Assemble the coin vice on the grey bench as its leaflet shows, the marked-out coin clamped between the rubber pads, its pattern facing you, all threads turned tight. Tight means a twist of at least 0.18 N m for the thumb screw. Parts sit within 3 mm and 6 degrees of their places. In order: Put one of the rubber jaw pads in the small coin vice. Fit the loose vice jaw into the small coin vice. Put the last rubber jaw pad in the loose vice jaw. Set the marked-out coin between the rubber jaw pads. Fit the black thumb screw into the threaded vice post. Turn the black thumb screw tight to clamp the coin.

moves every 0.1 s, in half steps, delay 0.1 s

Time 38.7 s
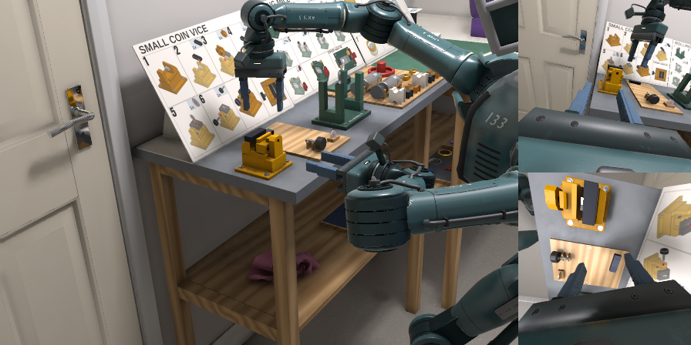C526 R493629602501600501400500506070e564587622 L518636541420500560560501580046e533613443

R498500540500412500500
R497500538500418502500
R497500534500428500500
R499500528500438500500
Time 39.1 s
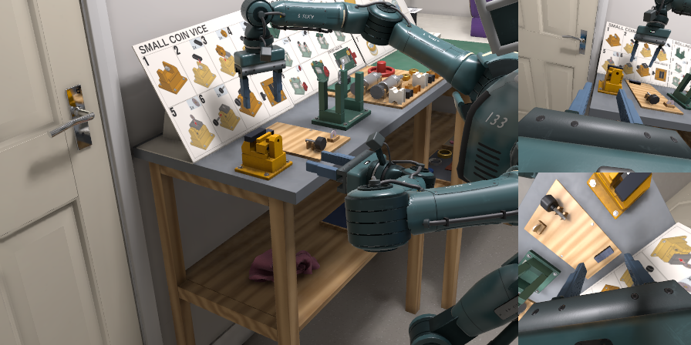C526 R492629610500600500415500448070e565589624 L518636541420500560560501580046e533613443

R500512522502452500500
R499532518502466500500
R498546512500478500500
R499548504
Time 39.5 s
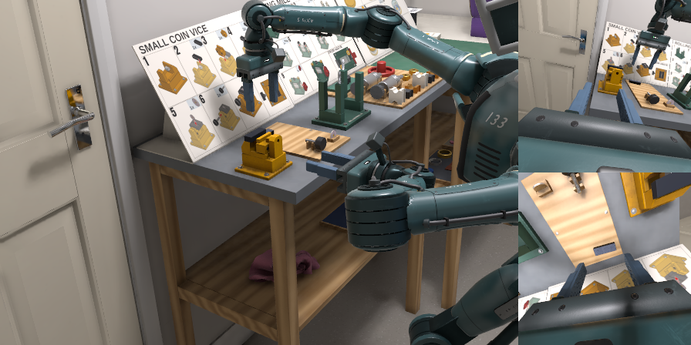C526 R492635614500600501432501426070e565592626 L518636541420500560560501580046e533613443

R500534500500498500500
R500516500
R500504500
hold
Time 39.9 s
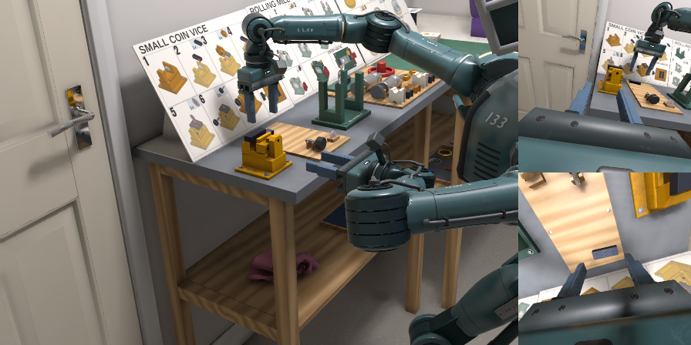C526 R492640614500600501433501426070e565594627 L518636541420500560560501580046e533613443

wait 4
R500524500
R498548500500498500500
R498554500
R500544500
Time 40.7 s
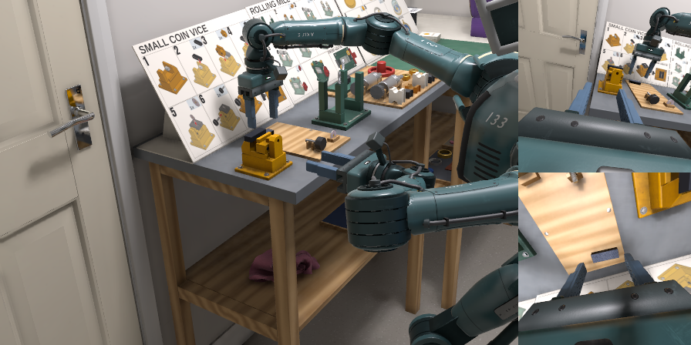C526 R492646614500600501434501425070e565597629 L518636541420500560560501580046e533613443

R500532500e502504502
R500522500e502498500
Re504504503
hold
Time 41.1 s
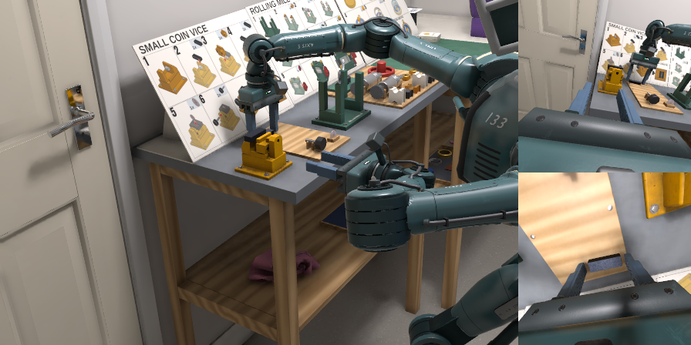C526 R492653614500600501434501425070e565599629 L518636541420500560560501580046e533613443

R500500500
hold
R500500500500500500484
R500500500
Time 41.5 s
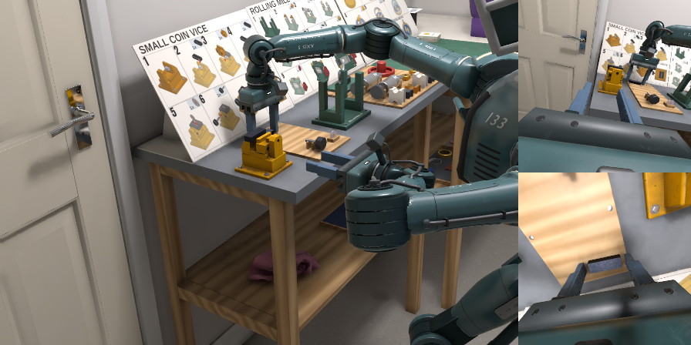C526 R492653614500600501434501425066e565599629 L518636541420500560560501580046e533613443

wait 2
R500500500500500500497
hold
R500496500
R500478500
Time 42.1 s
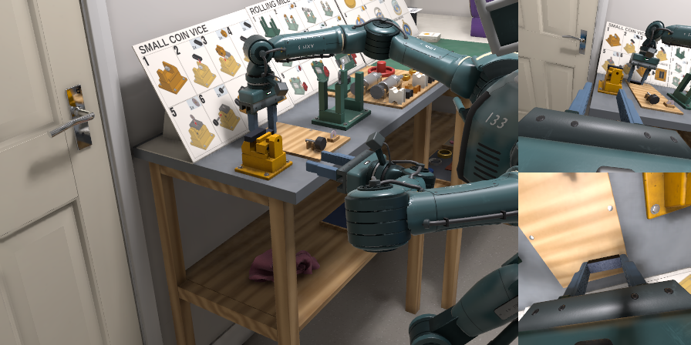C526 R492652614500600501434501425055e565599629 L518636541420500560560501580046e533613443

R499454496
R500426482500498500500
R502410460500496500500
R502414425500496500500
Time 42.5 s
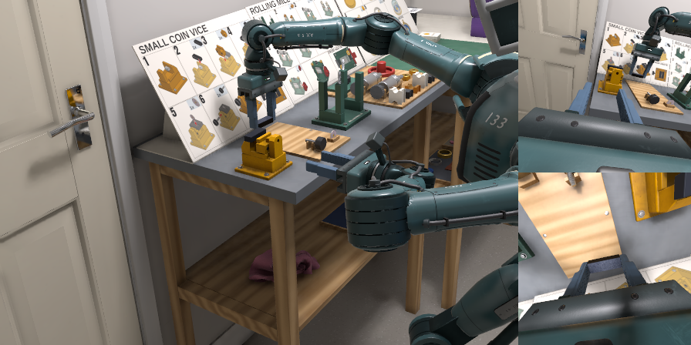C526 R492638610500600501435501424055e565593626 L518636541420500560560501580046e533613443

R504432395500494500500e482458456
R504462376500492500500
R504488374500492500500
R503502391500494500500
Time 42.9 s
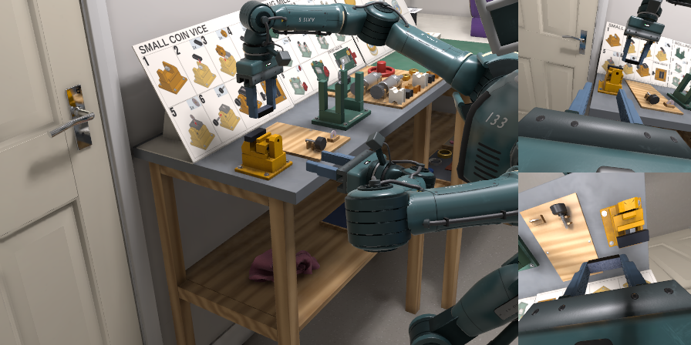C526 R492629585500600501439501421055e560587616 L518636541420500560560501580046e533613443

R502504415500496500500
R503508452
R501516482
hold
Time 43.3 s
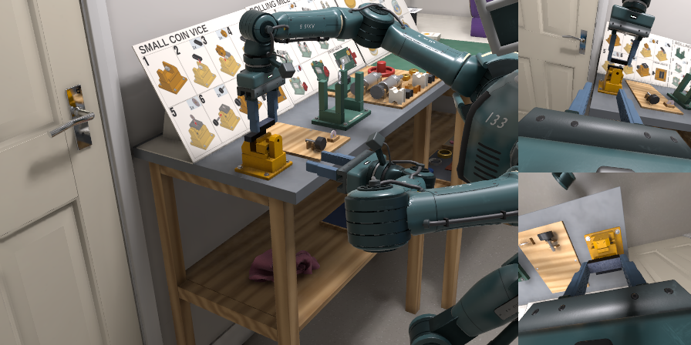C526 R493631573500600501440501420055e557587611 L518636541420500560560501580046e533613443

hold
R500500500
hold
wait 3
R497506504493498495500
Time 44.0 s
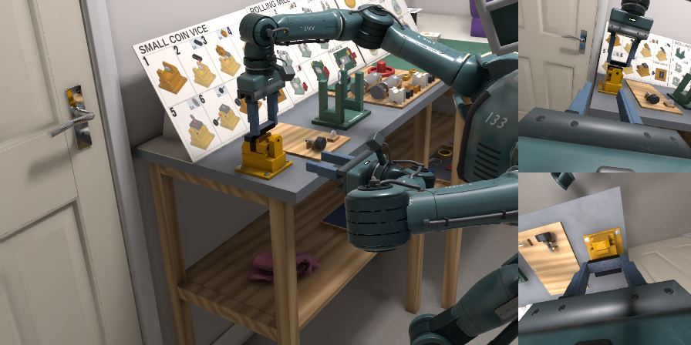C526 R493631573500600501440500420055e557587612 L518636541420500560560501580046e533613443

R495512507486496489500
R495514505482498488500
R498508502482500490500
R500506500489500496500
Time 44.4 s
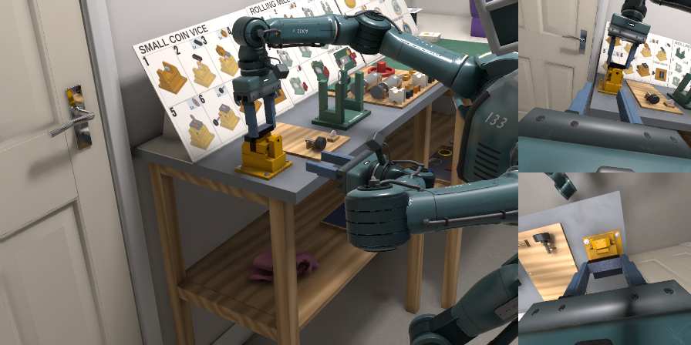C526 R492633574508599489441495419055e555591612 L518636541420500560560501580046e533613443

R500506500
R501504496
R501502494
R501504496
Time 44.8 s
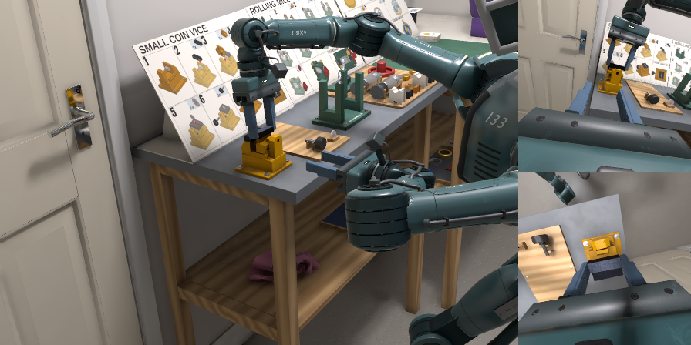C526 R492634573508599487441494419055e555592612 L518636541420500560560501580046e533613443

R498506498502500502500
R498508498506500503500
R498512500509500506500
R498514500511500506500
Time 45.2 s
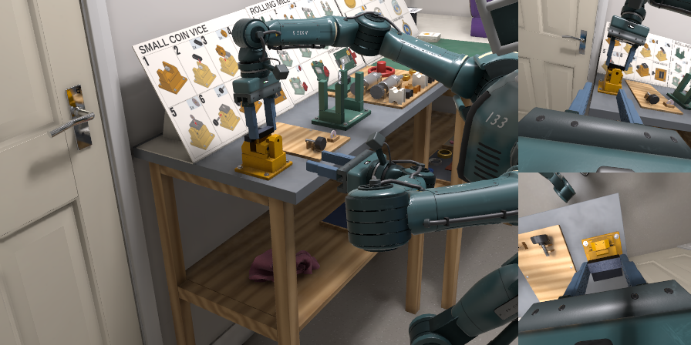C526 R492634573505599491441496419055e555591612 L518636541420500560560501580046e533613443

R498516502511500506500
R500518502513500505500
R502522500511500504500e502492498
hold
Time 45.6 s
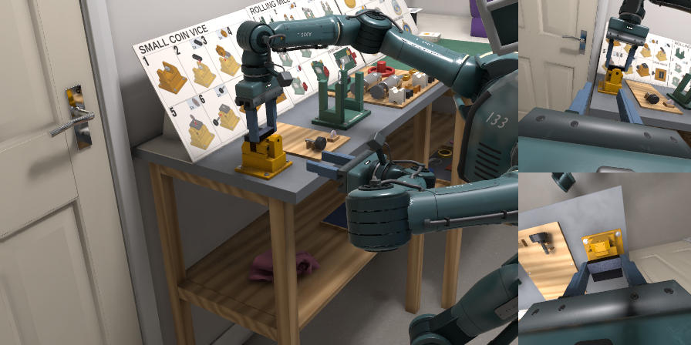C526 R492637573501600500441501419056e556589612 L518637541420500560560501580046e533613443

hold
hold
R500502502502500500500
hold
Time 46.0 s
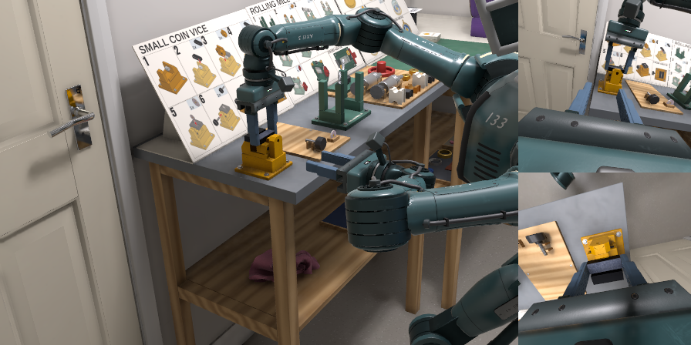C526 R492637573500600501441501419056e556589612 L518636541420500560560501580046e533613443

hold
R500502502500500498510
R500502502500500498508
R500502500
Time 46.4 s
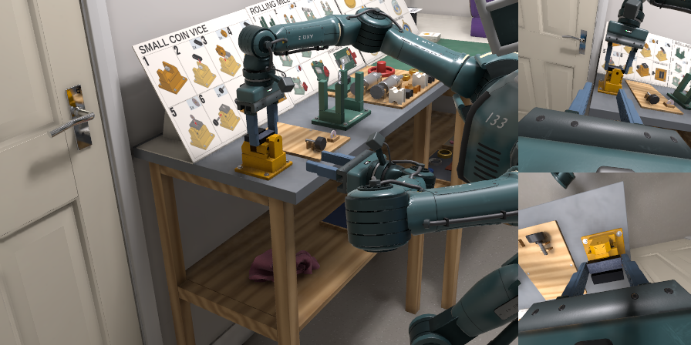C526 R492638573501600501441501419064e556589612 L518636541420500560560501580046e533613443

hold
R500496500
R500482500
R502466500500502500500
R511464506500512500500
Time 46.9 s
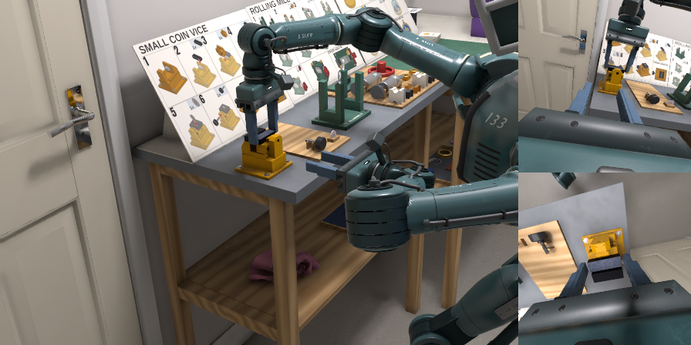C526 R493634573501600501441501419064e556588611 L518636541420500560560501580046e533613443

R521470516500526500500
R541482532500546500500
R559492544502564500500
R573498555502580500500
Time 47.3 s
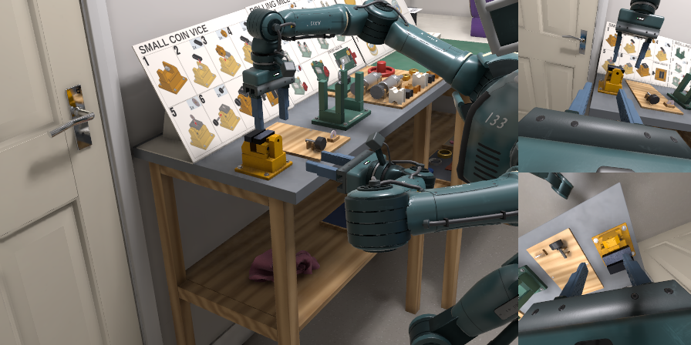C526 R501630580501600501418501442064e563585620 L518636541420500560560501580046e533613443

R582500563500592500500e575490574
R587500566500598500500e584492571
R589498566500598500500e585504567
R584498561500594500500e580512558
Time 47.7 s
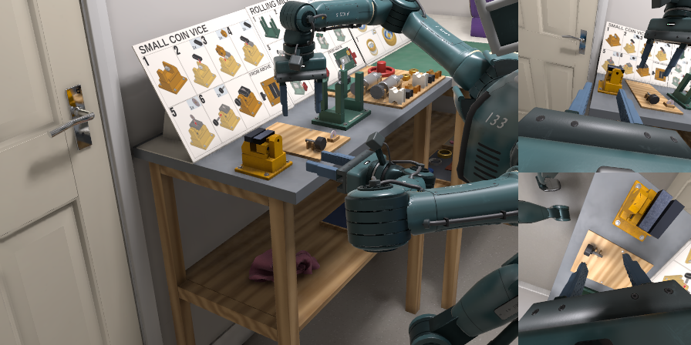C526 R519629593500600501400500509064e581584635 L518636541420500560560501580046e533613443

R573504555500584498500e572516547
R557520544500566498500e556522537
R541536532500546498500e541524528 L500500500
R523544519500526498500e523524519
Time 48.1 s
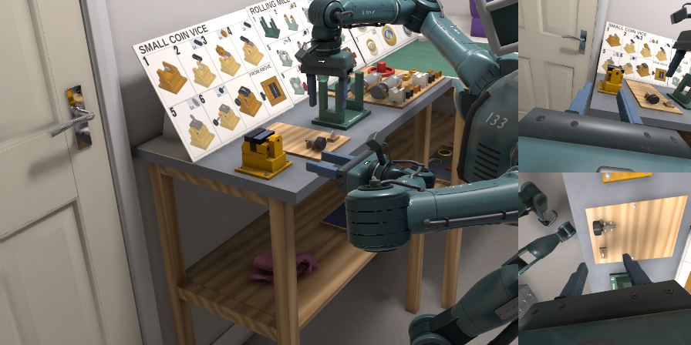C526 R532633603501600501417500556064e594589644 L518636541420500560560501580046e533613443

R509542506e508518510
R500526500500502500500
hold
R500500500
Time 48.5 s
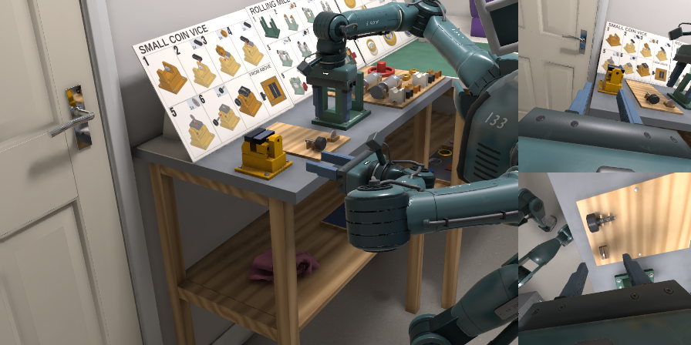C526 R533639604501600501420500560064e595591645 L518636541420500560560501580046e533613443

R500500500
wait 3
R500516500502500498460
R500530500505500497460
R500532498505498497460
R500528498507498497461
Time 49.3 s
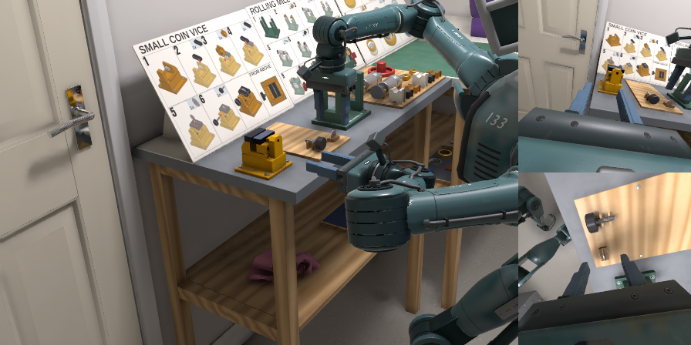C526 R533643604502600503420500560048e594592645 L518636541420500560560501580046e533613443

R502524498507500495500
R502520500
R500514502502500498500
R500510502
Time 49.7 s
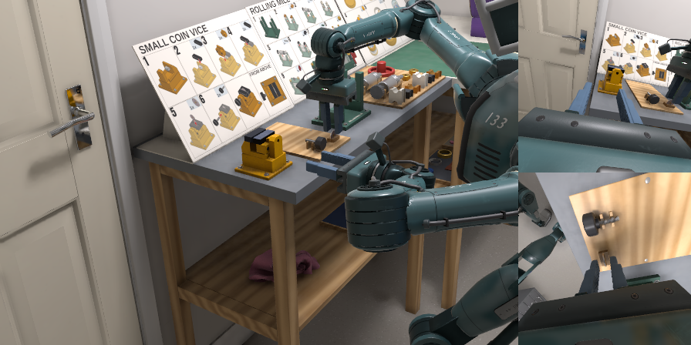C526 R534648604505600507420500559014e592592645 L518636541420500560560501580046e533613443

R500506500
hold
hold
hold
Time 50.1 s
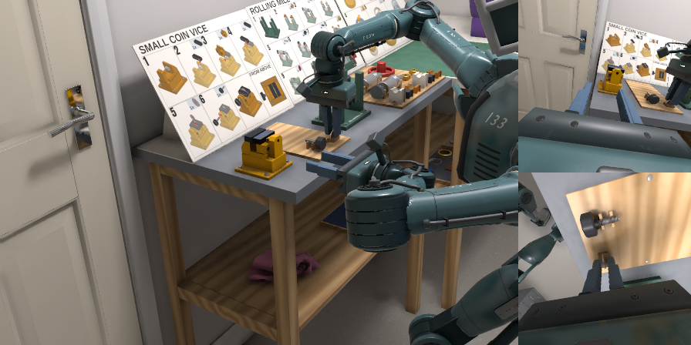C526 R534649604505600507420500559014e592593645 L518636541420500560560501580046e533613443

R500500500500500500487
hold
hold
hold
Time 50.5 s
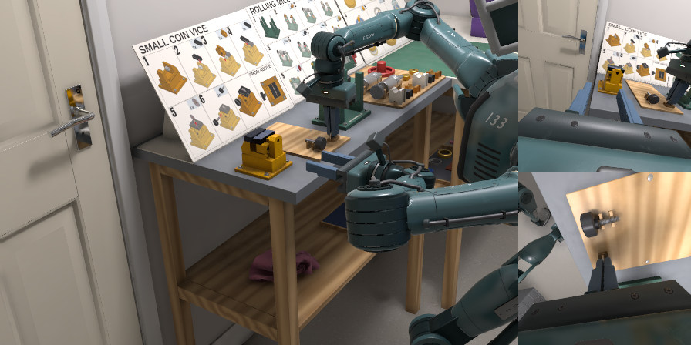C526 R534649604505600507420500559001e592593645 L518636541420500560560501580046e533613443

R500488500
R500466498
R495440495
R485416491e492460480
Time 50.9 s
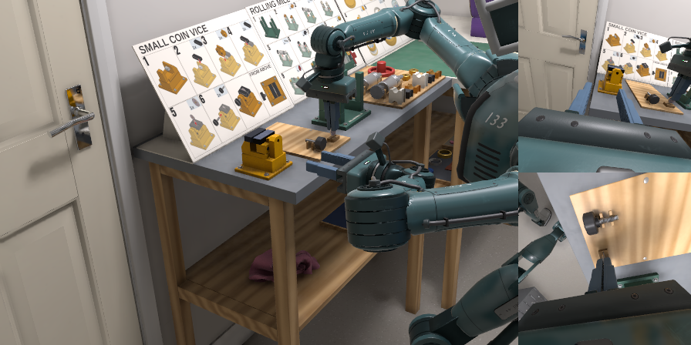C526 R533642603505600507420500559001e592591644 L518636541420500560560501580046e533613443

R466412477498500500500
R439422458498500502500
R411450442498500502500
R392478428495500503500
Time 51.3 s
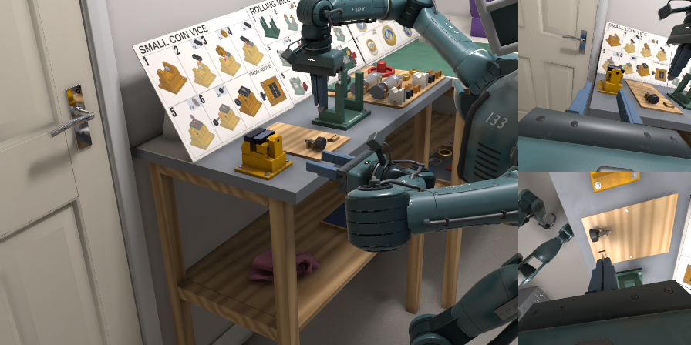C526 R521626595504600505420500560001e581581633 L518636541420500560560501580046e533613443

R384498425495500505500
R386504427495500505500
R399504433
R419504447497500504500e444506420
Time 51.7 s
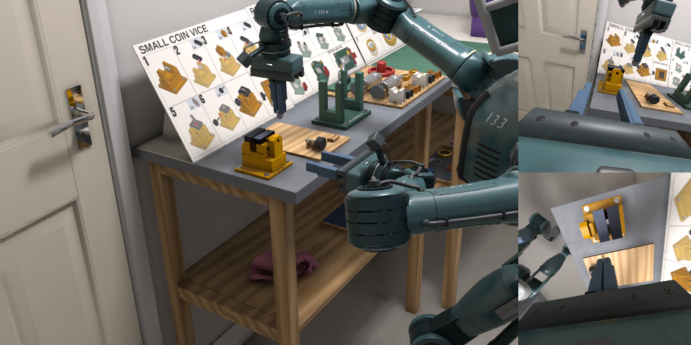C526 R497626580503600502420501560001e562580614 L518636541420500560560501580046e533613443

R448508465
R476516487
R492516498
R498510502
